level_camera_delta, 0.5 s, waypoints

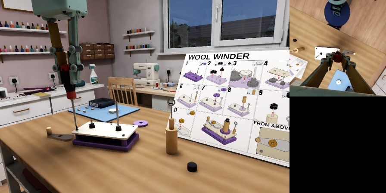R -223 51 546, 0 100 0, -93 0 37, 31. Base. Camera 270, -1 22 98, 100 4 0

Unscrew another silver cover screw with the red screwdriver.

R499498501500559500470 B500500500
